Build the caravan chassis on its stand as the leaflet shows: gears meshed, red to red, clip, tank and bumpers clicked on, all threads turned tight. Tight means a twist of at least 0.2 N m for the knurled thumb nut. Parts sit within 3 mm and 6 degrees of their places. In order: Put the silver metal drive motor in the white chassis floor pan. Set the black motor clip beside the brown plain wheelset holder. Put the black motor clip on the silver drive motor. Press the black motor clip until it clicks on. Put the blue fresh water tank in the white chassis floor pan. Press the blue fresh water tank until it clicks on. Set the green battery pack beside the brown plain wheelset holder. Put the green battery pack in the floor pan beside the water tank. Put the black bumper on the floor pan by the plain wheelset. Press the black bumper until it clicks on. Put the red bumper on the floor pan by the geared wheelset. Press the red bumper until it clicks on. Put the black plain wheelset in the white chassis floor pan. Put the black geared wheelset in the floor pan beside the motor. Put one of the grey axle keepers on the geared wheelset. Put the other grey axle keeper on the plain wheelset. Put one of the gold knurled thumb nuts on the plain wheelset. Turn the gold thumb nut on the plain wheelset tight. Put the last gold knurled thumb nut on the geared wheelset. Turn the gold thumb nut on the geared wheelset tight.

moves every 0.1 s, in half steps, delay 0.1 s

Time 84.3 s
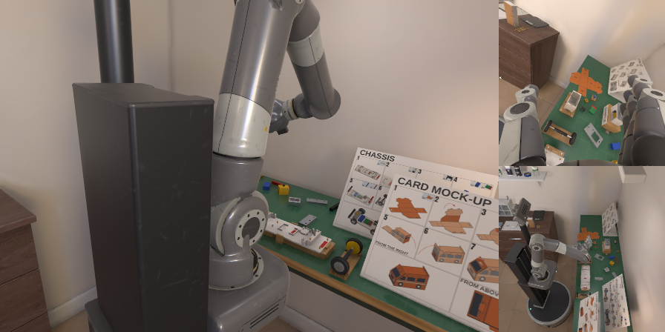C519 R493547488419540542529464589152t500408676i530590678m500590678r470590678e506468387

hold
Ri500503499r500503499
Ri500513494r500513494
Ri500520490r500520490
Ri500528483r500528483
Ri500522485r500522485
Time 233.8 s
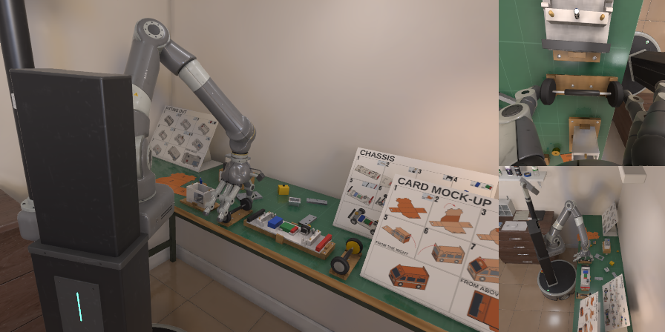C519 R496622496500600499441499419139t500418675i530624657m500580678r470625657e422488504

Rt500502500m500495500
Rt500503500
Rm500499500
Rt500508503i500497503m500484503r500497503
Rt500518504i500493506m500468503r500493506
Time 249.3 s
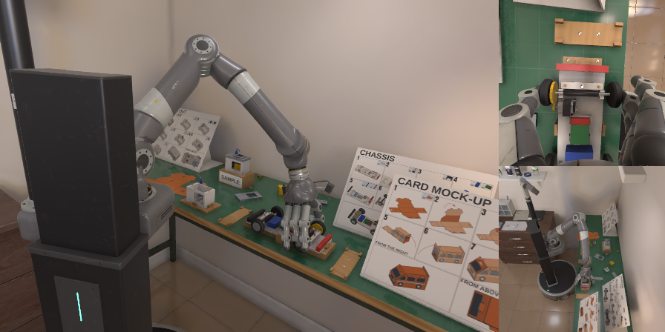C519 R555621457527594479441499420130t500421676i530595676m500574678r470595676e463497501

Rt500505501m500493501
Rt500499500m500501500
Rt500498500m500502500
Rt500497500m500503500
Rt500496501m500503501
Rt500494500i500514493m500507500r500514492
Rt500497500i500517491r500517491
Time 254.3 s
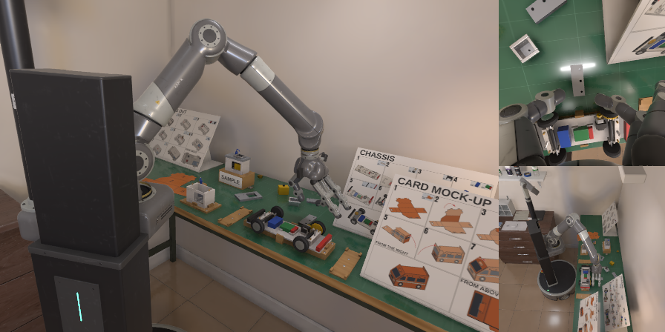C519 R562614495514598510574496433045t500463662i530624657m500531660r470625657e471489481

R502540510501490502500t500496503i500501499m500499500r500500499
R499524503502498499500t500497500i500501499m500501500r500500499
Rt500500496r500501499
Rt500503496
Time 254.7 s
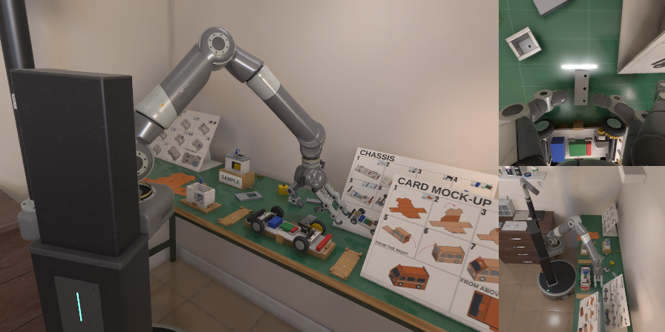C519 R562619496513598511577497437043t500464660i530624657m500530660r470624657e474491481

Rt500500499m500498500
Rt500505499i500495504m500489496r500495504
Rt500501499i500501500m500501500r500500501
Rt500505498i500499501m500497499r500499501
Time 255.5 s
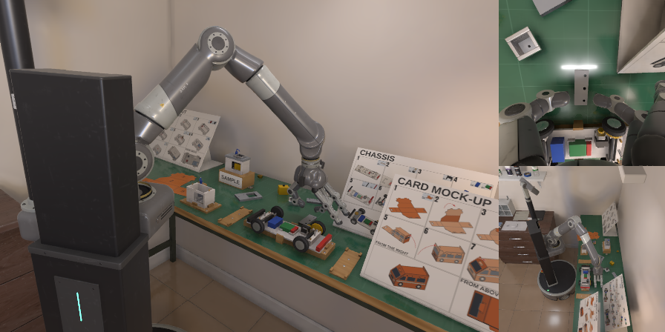C519 R562621496513598511577497437039t500468658i530625657m500530660r470624657e475492482

R504544500r500501500
R500538500
R500526500
R500516500
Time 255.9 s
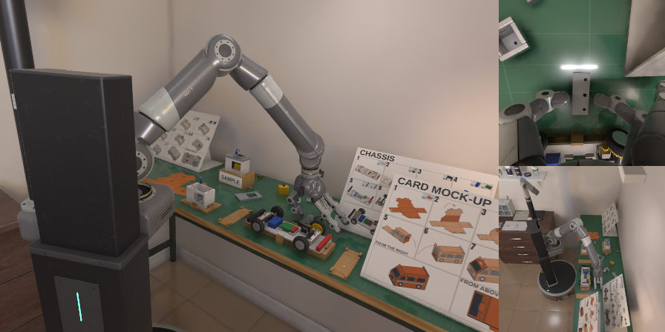C519 R563629496513599511577497437040t500467658i530625657m500530660r470625656e480496483

R500508500
hold
hold
Rt500505500m500496500
R498500501t500511500m500489500
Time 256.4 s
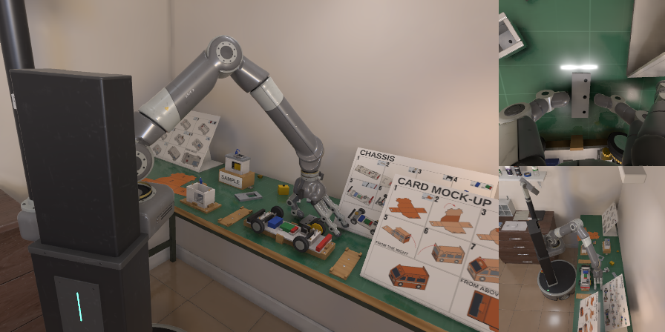C519 R563631496513598511577497437040t500467658i530625657m500530660r470625657e480497483

Rt500504499i500498502m500494498r500499501
Rt500501500i500500501m500498500r500500499
Rt500501500m500496500
Rm500497501r500501499
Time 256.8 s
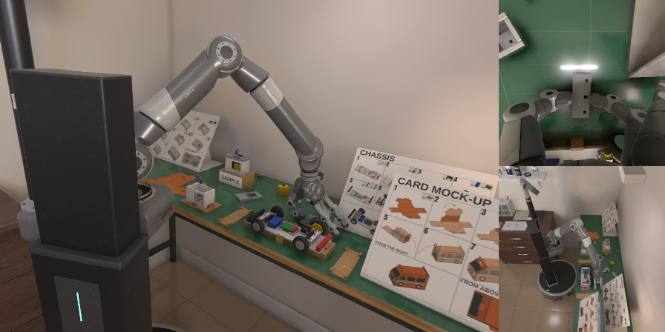C519 R563631496513598511577497437027t500473658i530625657m500524659r470623659e480497483

Rt500504500m500496501
Rt500505500
Rt500503499i500499500m500495498r500502498
Rt500502498i500498501m500494497r500499500
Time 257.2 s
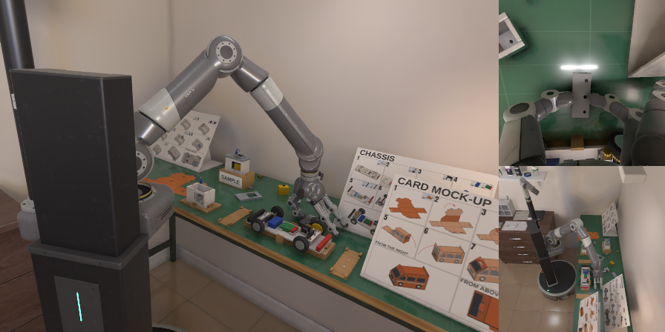C519 R563630496514598511577497437023t500475659i530623658m500522661r470622659e480497483

Rt500504498i500498502m500491496r500498502
Rt500505498i500499500m500491496r500499501
R500500500m500490496r500499500
R500494500t500506497i500499500m500490495r500499501
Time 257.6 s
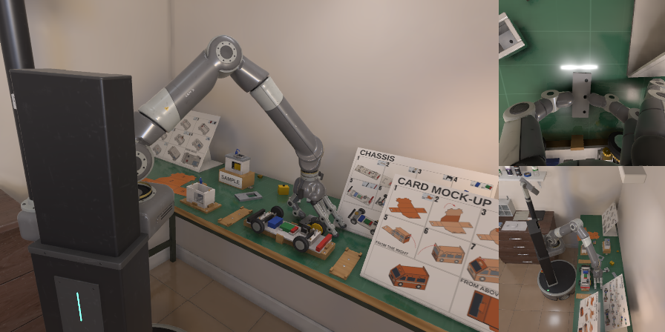C519 R563630496513598511577497437023t500475658i530617664m500521660r470619662e480497483

R500486500i500501499m500489495r500498502
R500476500t500507496i500502499m500488494r500494504
R500468500t500508496i500502498r500496503
R500462500i500501499m500487494r500496503
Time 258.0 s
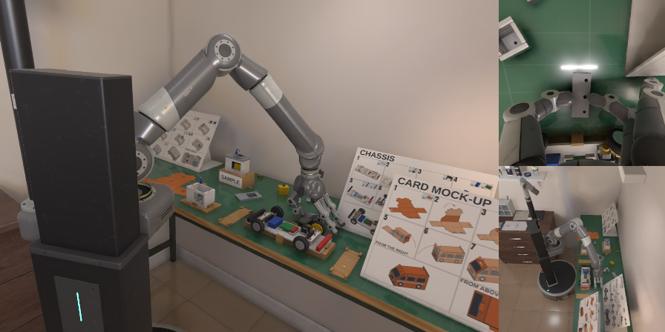C519 R563627496513598511577497437023t500475658i530613667m500521660r470614666e478494482

R500462500t500509496i500498501m500486493r500494504
R500478500i500493504m500485493r500494504
Rt500510495i500492505m500485492r500495503
Ri500492505r500495503
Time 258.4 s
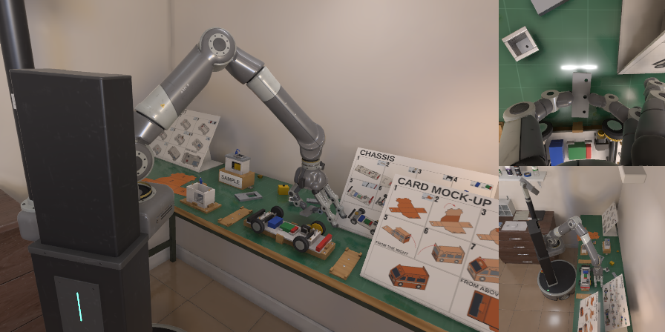C519 R563620496514598511577497437023t500475659i530609669m500521660r470608670e475492481

Rt500509495i500492505m500486493r500495503
R499494498i500493504r500495503
R500474494499498498500r500496502
R497450482500498496500i500497501m500487494
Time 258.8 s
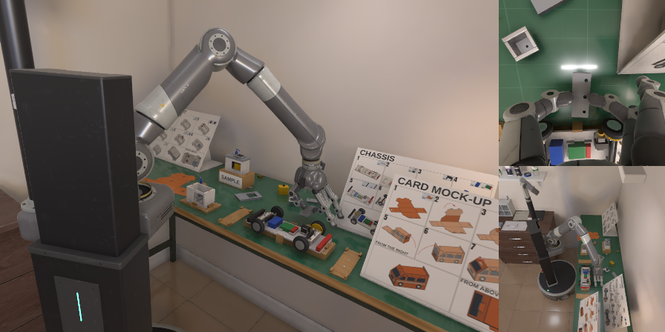C519 R563619496514598511577497437023t500475659i530600674m500521660r470603673e474491481

R490434448503498490500i500497501r500497501
R486434415503498486500t500508496i500497501r500497501
R484454393502498489500i500497501r500496502
R484480382499496496500r500496502
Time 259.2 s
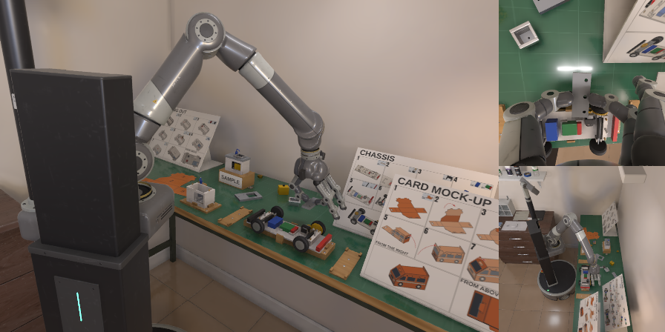C519 R561606482522597513578491438023t500475659i530596676m500521660r470598675e465480469

R486502381497496510500
R488514393496496519500
R492532430498496516500m500488494
R497540471r500499500
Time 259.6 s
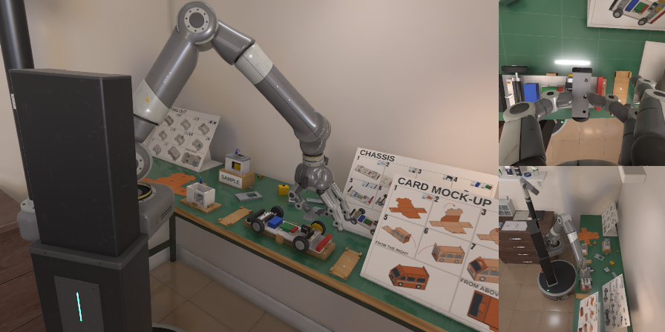C519 R557607457515598512580495441023t500475659i530595676m500521660r470596676e470481461

R500528494499500503500
R500508500
hold
hold
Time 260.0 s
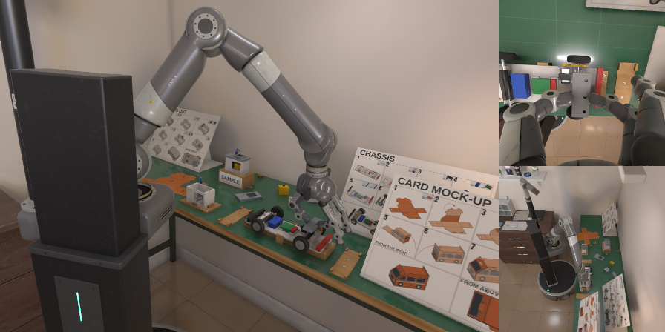C519 R557612456512598512581497441023t500475659i530595676m500521660r470594676e472483462

hold
hold
hold
R503512501
R503522501
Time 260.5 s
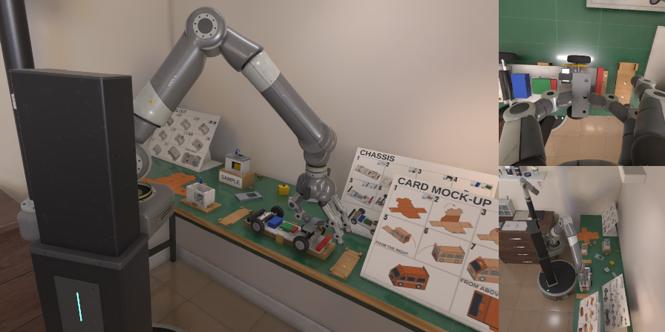C519 R557613456513598512581497441023t500475659i530595676m500521660r470594676e473483462

R503524501
R502522499
R500518500
R500514500
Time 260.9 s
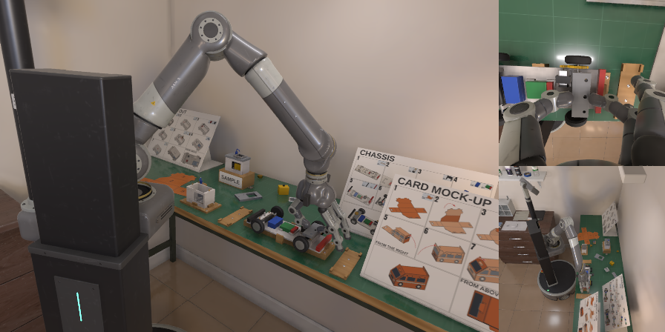C519 R558618456512598512581497441023t500475659i530595676m500521660r470594676e476485462

R499512498
R499512498
hold
hold
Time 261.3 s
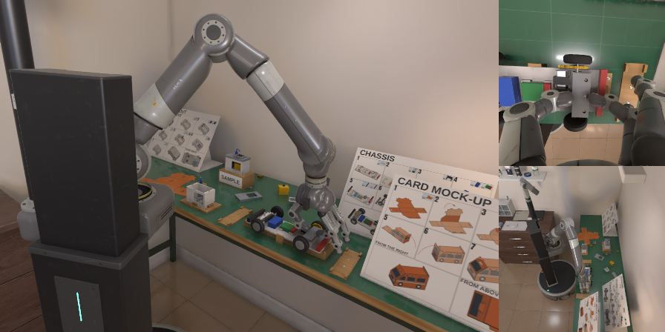C519 R558620456512598512581497441023t500475658i530595676m500521660r470594676e477486462

Rt500506497m500490495
Rt500502499m500496499
Rt500499500m500501500
Rt500497500m500502500
Rt500496500m500504500
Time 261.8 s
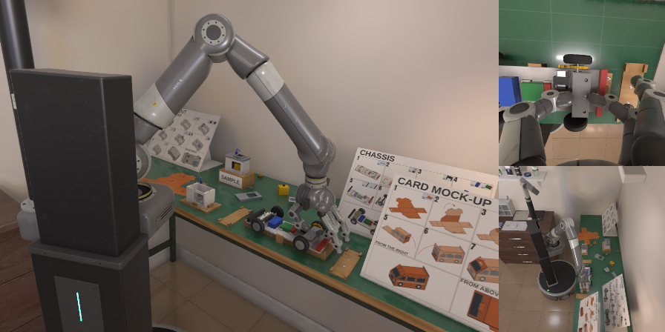C519 R558620456513598512581497441023t500474658i530595676m500521661r470594676e477486462

Rt500495500m500505500
Rt500493500i500514493m500509500r500514492
Rt500495500i500520489r500520489
Ri500522486r500520488
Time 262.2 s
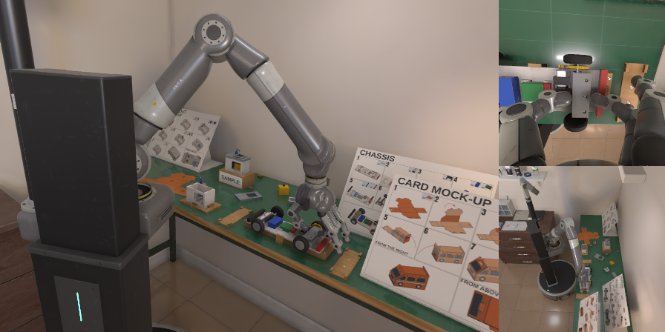C519 R558620456513598512581497441036t500469658i530602673m500528661r470601673e477486462

Rt500499500i500515489r500517488
Ri500511492r500511491
Ri500507495r500508494
hold
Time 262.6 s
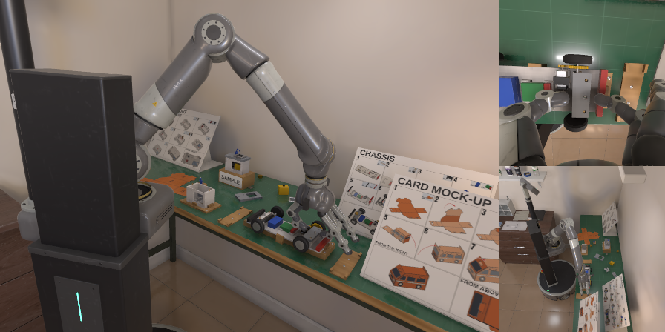C519 R558620456513598512581497441041t500467658i530622659m500531661r470622659e477486462

R500488500i500501499
R500476500i500501499
R500466500
R500464500i500503497
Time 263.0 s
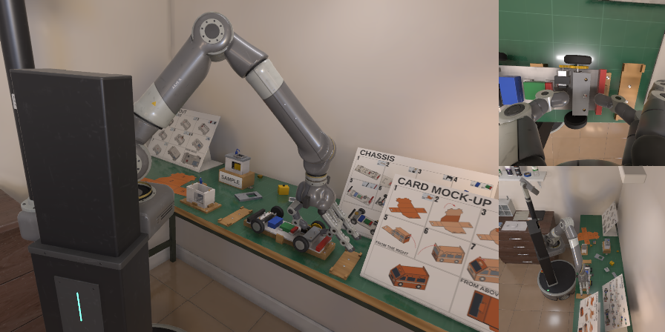C519 R558617456513598512581497441041t500467658i530622659m500531661r470624657e474484462

R500478500
hold
R501500502i500503497
hold
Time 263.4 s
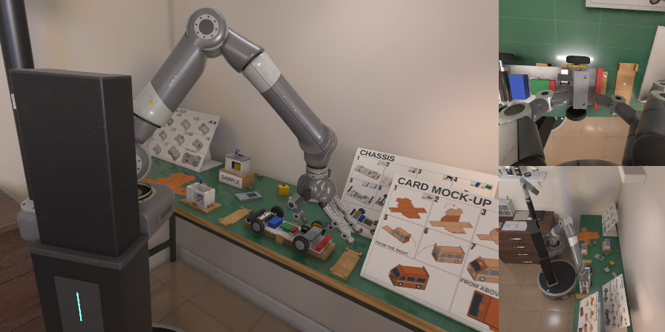C519 R558613456513598512581497441041t500467658i530622659m500531661r470624657e473483462

hold
hold
R502478510501504497500
R506458526503512490500
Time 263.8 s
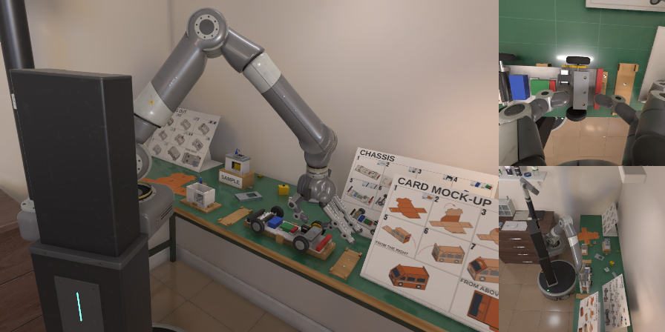C519 R558611457513598512580497440041t500467658i530622659m500531661r470624657e471482462

R511460562509526479500
R517474599516538470500
R522484618521544470500
R526490621525546475500
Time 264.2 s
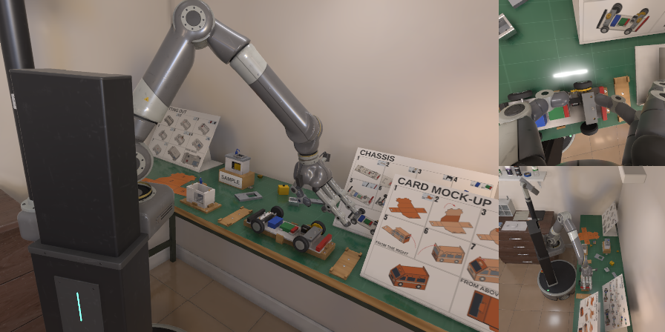C519 R562604476535592516560491421041t500467658i530622659m500531661r470624657e461478466

R528494620527546487500
R527498618527542498500
R527504612522538507500
R525510602514534514500
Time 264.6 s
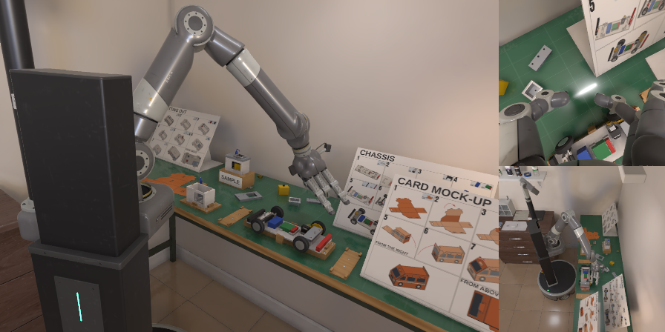C519 R569603501543588519530506405041t500467658i530622659m500531661r470624657e461483480

R525514598507534519500e511558594
R524518594498534522500e520568591
R523522587492534524500e532576578
R522526577490530523500r500500499e542578559
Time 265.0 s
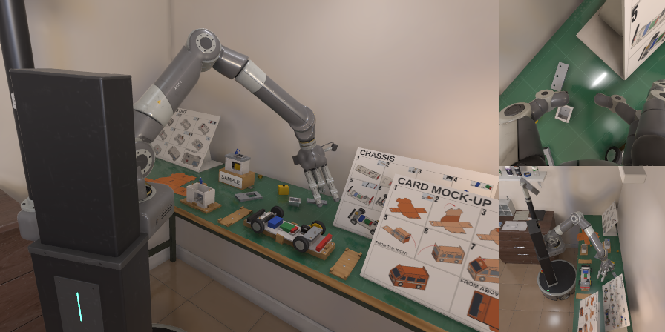C519 R574607522532594509503509400041t500467658i530622659m500531661r470624657e465497499

R517528566488526520500e544580547
R517528560486524518500r500501499e543590545
R513532551489522515500e542588537
R509542533493514509500e530566523
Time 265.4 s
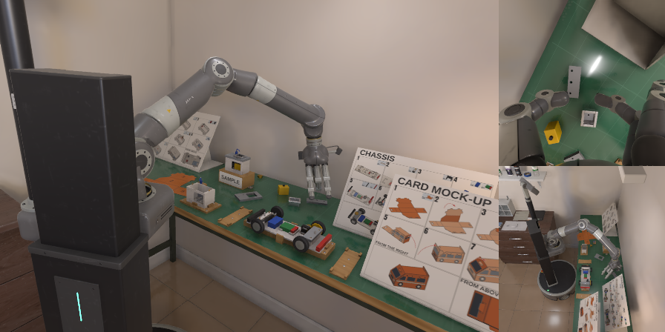C519 R577614535518598495483498402041t500467658i530622659m500531661r470625656e475517509

R503538514
R501518504500500500500
R501502502
hold
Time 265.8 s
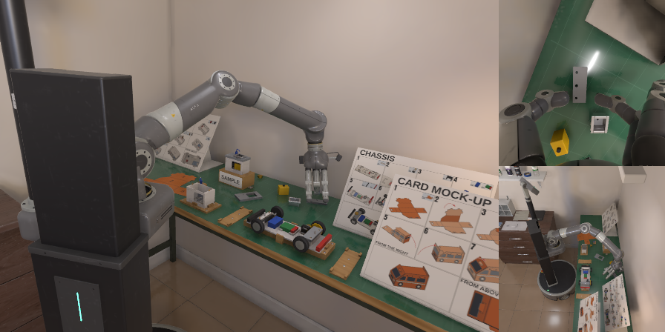C519 R578619537516598493480496402041t500467658i530622659m500531661r470625657e478522511

hold
hold
R500520500
R501542502
R501548502
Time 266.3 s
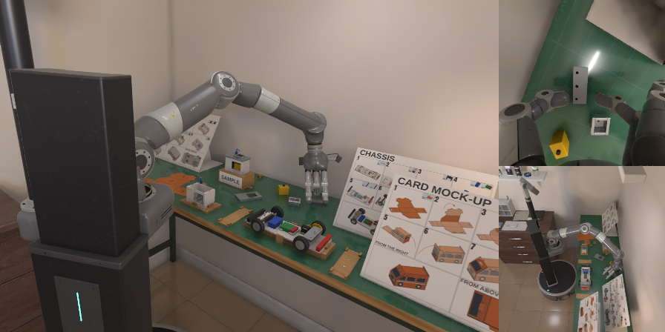C519 R578624538516598493480496402041t500467658i530622659m500531661r470625657e478524512

R500536500
R499526498
R500518500
hold
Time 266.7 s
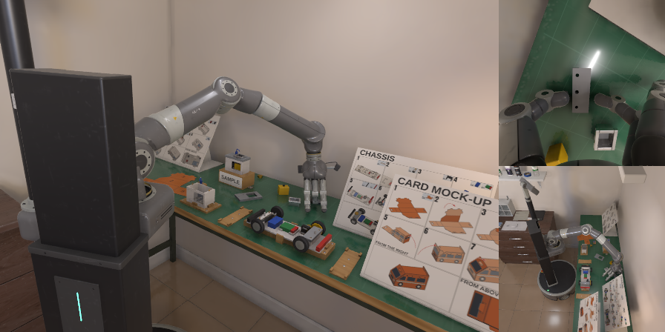C519 R578631538516598493480496402041t500467658i530622659m500531661r470625657e479527513

hold
hold
hold
Rt500505500i500503497m500495500
Rt500512500m500488500
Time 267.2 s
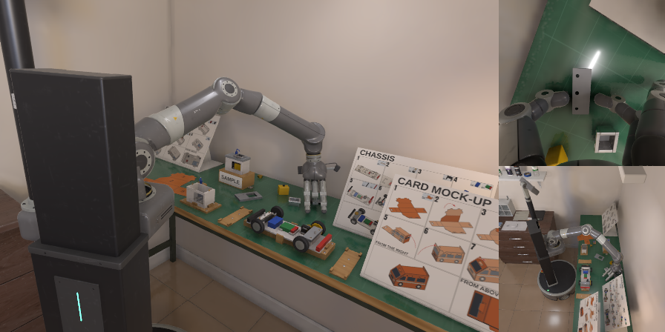C519 R578631538516598493481496402040t500468658i530622659m500531661r470625657e479527513

Rt500504498i500501499m500493497r500498502
Rt500501500i500503497m500497500r500499500
Rt500501500m500496500r500500499
Rr500501499
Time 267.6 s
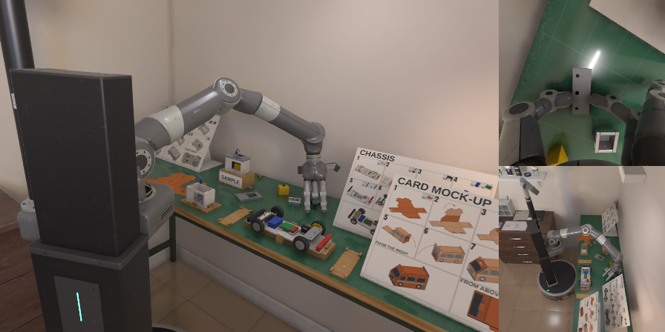C519 R578631538516598493481496402027t500473658i530621660m500523660r470623658e479527513

Rt500504500
Rt500501499m500498499
Rt500503498i500502498m500495497r500497503
Ri500501499m500494497r500495505
Rt500504498i500500499r500493506
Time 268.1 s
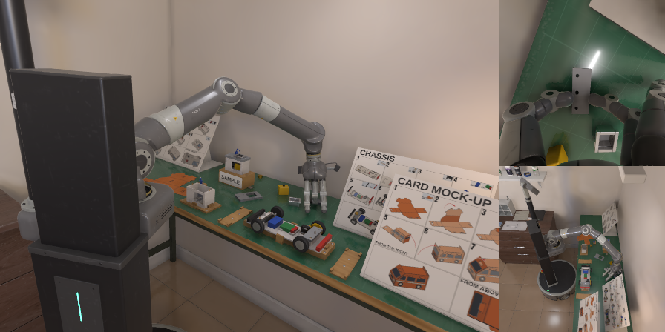C519 R578631538516598493481496402023t500474658i530620661m500521660r470624658e479527513

R500494500i500499500m500493497r500495504
R500486500t500505498m500492497
R500474500i500502499m500491496r500496503
R500466500t500506498i500503498m500490496r500495504
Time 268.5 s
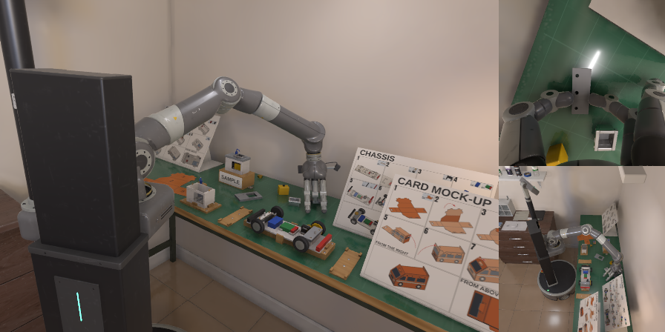C519 R578629538516598493481496402023t500474658i530614666m500520660r470618663e479526512

R500462500t500507497i500502498m500489495r500494504
R500466500i500499500
R500478500t500508496i500498502m500488494r500496503
Ri500500499m500487494r500494504
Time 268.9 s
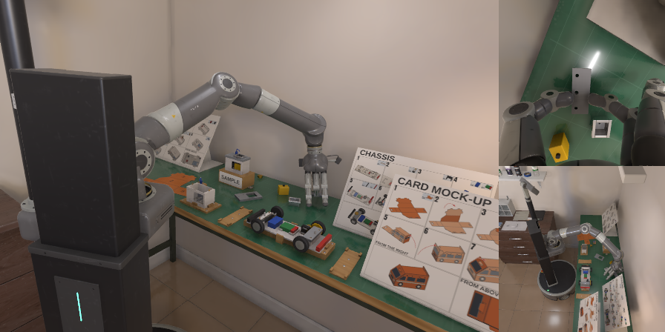C519 R578621538516598493481496402023t500474658i530612667m500520660r470611667e478523511

Rt500509496i500501499r500493504
Ri500497502m500486493r500495503
R499496498500498500500t500510495i500492505m500485492r500495503
R493478494502496499500r500494503
